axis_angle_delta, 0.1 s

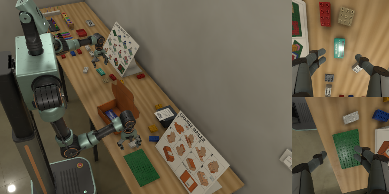R 432 -259 902, 7 -1 -100, 100 0 7, 68, tips 0 -43 145, 12 42 147, -12 42 147. L 448 600 852, 0 0 -100, -96 -27 0, 74, tips 0 47 146, 12 -45 146, -12 -45 147. Base. Camera 144 -1114 2158, 28 67 -69, 94 -33 6

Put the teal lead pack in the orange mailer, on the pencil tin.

right position: -0.1 0.0 0.0; gripper: 6.9; thumb: 0.0 0.0 0.0; index: 0.0 0.0 0.0; middle: 0.0 0.0 0.0
left position: -0.1 0.1 -0.4; gripper: 7.3; thumb: 0.0 -0.2 0.0; index: 0.0 0.2 0.0; middle: 0.0 0.2 0.0
base: 0.0 0.0 0.0
